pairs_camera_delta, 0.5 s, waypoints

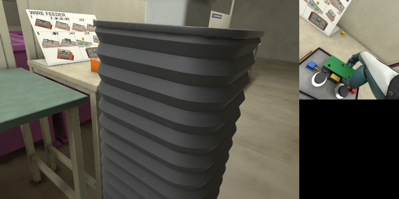R 15 -395 1252, -9 93 35, -81 -27 52, 41, tips 14 18 124, 23 74 126, 6 74 125, -10 43 56, -22 42 51. Base. Camera 1089, 6 -92 -38

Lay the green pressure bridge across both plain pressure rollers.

position x=-1 y=+12 z=+5 grip=-15 thumb thumb_x=+2 thumb_y=+30 thumb_z=-8 index index_x=-2 index_y=-16 index_z=-4 middle middle_x=+0 middle_y=-14 middle_z=-4 ring ring_x=+0 ring_y=+0 ring_z=+0 little little_x=+0 little_y=+0 little_z=+0 | base forward=+0 left=+0 turn_left=+0.0
